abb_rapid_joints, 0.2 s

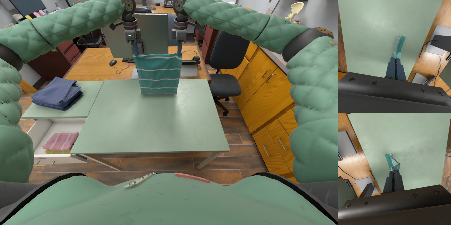R joints 90 31 -82 97 92 -99 -26, 800 -58 1181, -3 0 -100, -100 -2 3, 3. L joints 90 43 -81 100 92 -99 -31, 798 187 1181, -3 0 -100, 100 2 -3, 3. Torso joints 768. Base. Head 0 54. Camera 139 1 1516, 57 0 -82, 0 -100 0
T_ROB_R: MoveAbsJ [90.1,31.3,-81.6,96.6,91.9,-98.9,-25.7], vmax, fine, tool0;
T_ROB_R: g_MoveTo 3.5;
T_ROB_L: MoveAbsJ [89.6,42.7,-80.7,100.1,92.2,-99.5,-31.3], vmax, fine, tool0;
T_ROB_L: g_MoveTo 2.8;
Set_torso [767.9];
Set_base [0.0,0.0,0.0];
Set_head [-0.1,54.3];

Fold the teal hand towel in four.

T_ROB_R: MoveAbsJ [89.1,32.8,-81.7,100.7,92.5,-98.7,-23.1], vmax, fine, tool0;
T_ROB_R: g_MoveTo 4.9;
T_ROB_L: MoveAbsJ [88.8,44.3,-81.2,104.2,93.0,-99.0,-28.9], vmax, fine, tool0;
T_ROB_L: g_MoveTo 2.1;
Set_torso [764.3];
